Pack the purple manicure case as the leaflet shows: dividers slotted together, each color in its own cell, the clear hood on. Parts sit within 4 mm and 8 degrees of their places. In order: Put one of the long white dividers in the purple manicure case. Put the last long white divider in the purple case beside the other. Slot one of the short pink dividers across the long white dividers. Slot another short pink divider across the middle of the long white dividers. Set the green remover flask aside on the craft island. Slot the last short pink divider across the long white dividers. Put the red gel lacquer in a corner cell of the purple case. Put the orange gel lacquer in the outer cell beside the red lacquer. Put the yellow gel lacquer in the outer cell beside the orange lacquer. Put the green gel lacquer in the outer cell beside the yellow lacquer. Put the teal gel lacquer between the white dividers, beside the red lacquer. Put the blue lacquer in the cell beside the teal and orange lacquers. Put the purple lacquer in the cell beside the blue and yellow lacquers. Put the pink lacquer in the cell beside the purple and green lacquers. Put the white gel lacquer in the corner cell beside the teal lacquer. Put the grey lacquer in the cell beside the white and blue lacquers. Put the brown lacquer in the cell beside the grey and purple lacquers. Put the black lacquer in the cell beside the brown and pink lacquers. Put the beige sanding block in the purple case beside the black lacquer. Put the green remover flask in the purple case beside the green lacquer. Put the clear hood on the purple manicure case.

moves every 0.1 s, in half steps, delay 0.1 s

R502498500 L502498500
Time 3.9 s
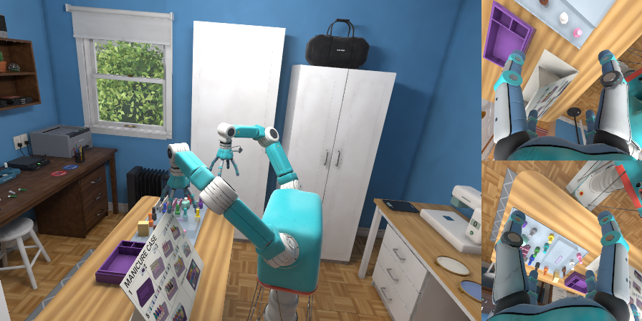C519 R492629579500600500476500403126t500427623i572500623m500572623r428500623e548590621 L451635501500600500526500597126t500573623i573500623m500427623r427500623e495596444

R502494500 L502494500
R502486500e496494504 L502486500e490500494
R504474498e494486506 L504474500e486496492
R504466498e496476504 L502466498e488486492
R502458500e496470502 L502458498e488480496
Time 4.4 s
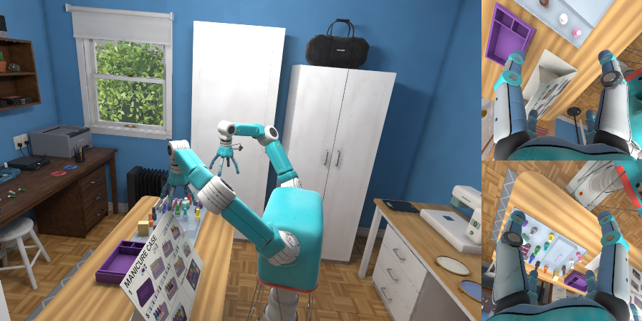C519 R492624578501600500476500403126t500427623i572500623m500572623r428500623e547587622 L452630501500600500526500597126t500573623i573500623m500427623r427500623e493594443

R502448500e496464500 L504448500e490474498
R502446500e498462500 L502444500e492472502
R502452498e498462500 L502450500e494470500
R502454498e498462500 L502454500e494468500
R502454500e498462502 L502456498e496466500
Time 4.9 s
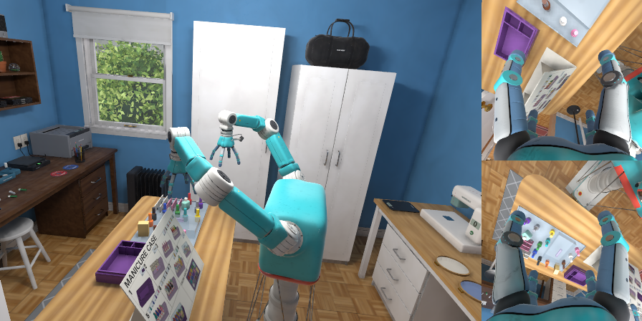C519 R492612578501600500476500403126t500427623i572500623m500572623r428500623e547578622 L452618501500600500526500597126t500573623i573500623m500427623r427500623e491588444

R502454500e500462502 L502456500e496466500
R502456500e500462500 L502454500e496466500
R502458500e500462502 L500458500e496468500
R502458500e498464502 L502458500e496468500
R502458498e498464502 L502458500e496468498
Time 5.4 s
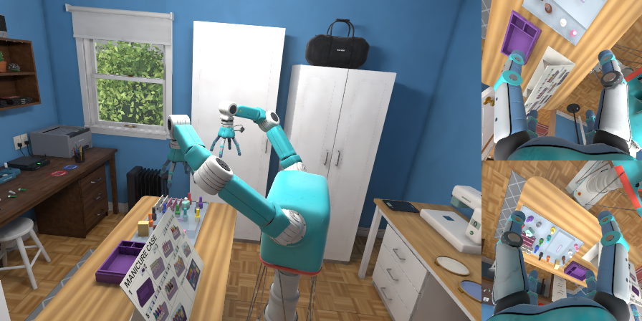C519 R492600579500600500476500403126t500427623i572500623m500572623r428500623e546568622 L452607501500600500526500597126t500573623i573500623m500427623r427500623e490579444

R502458500e498462502 L502458500e496466500
R502456500e498462502 L502456498e496466500
R502456500e498462502 L502456500e496466500
R502454500e498462500 L502456500e496466502
R502456500e498464500 L502456500e496468500
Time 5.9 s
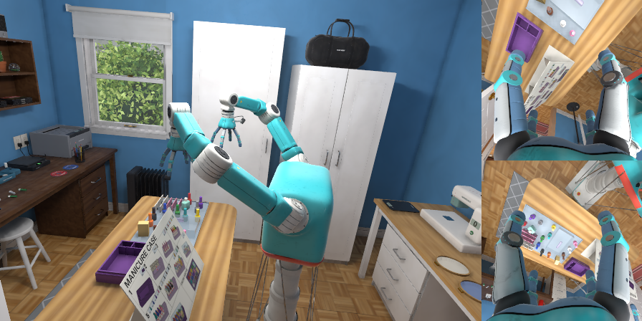C519 R492589579500600500476500403126t500427623i572500623m500572623r428500623e546557622 L452595501500600500526500597126t500573623i573500623m500427623r427500623e489570444

R502458498e496466502 L502458500e494470500
R500458498e496464502 L500456500e494468500
R500456500e496462502 L500456498e494468500
R502458500e496464504 L502460500e494470498
R502464500e496466506 L504464500e492472496
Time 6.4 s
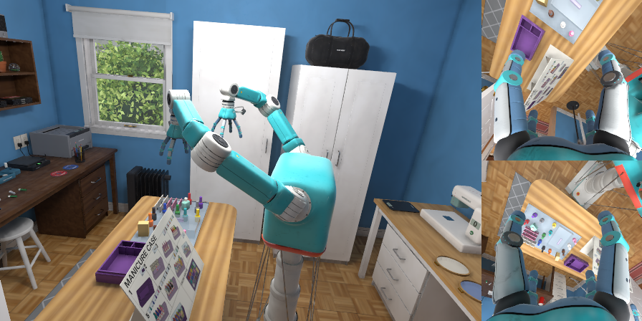C519 R492578579500600500475500403126t500427623i572500623m500572623r428500623e545547622 L451584501500600500526500597126t500573623i573500623m500427623r427500623e487561444

R502474500e496474508 L502474500e492480496
R502486500e496488506 L502484498e492494498
Re496500504
L502496500
hold
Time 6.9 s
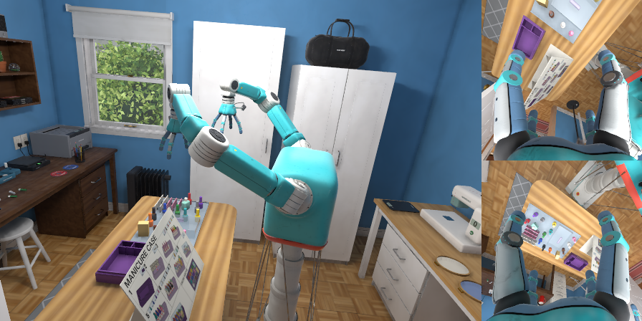C519 R492574579501600500476500403126t500427623i572500623m500572623r428500623e543542624 L451580501500600500526500597126t500573623i573500623m500427623r427500623e486557444

hold
hold
B499500498
B494500490
R504496498 B487500477
R512494500 B480500465
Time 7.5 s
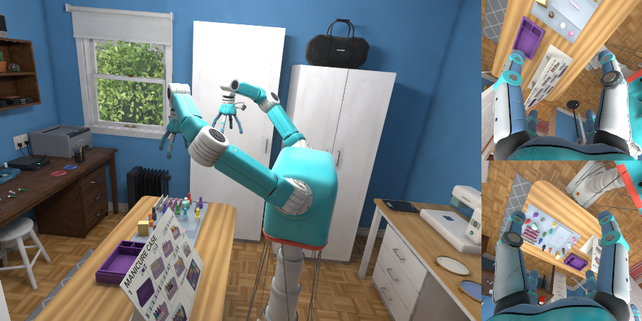C519 R493574579501600500475500403126t500427623i572500623m500572623r428500623e545542624 L451580502500600500527500596126t500573623i573500623m500427623r427500623e486557444

L510494500 B474499454
B469499442
B464498428
R500498502 L500498502 B459498418
B457497408
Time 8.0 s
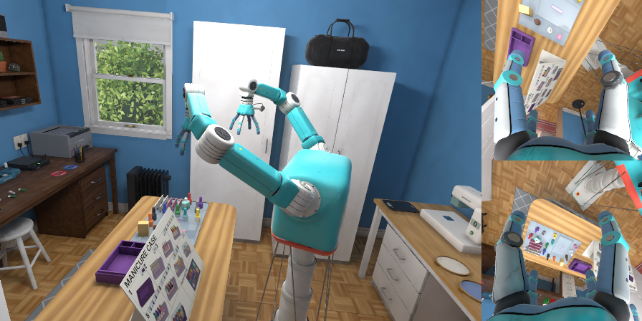C519 R517574584500600500461500408126t500427623i572500623m500572623r428500623e575542621 L465580514500600500541500591126t500573623i573500623m500427623r427500623e490557452

R506496498 L506496500 B456496401
B456495398
B457494398
R500496500500502500500 B461492400
B464490406
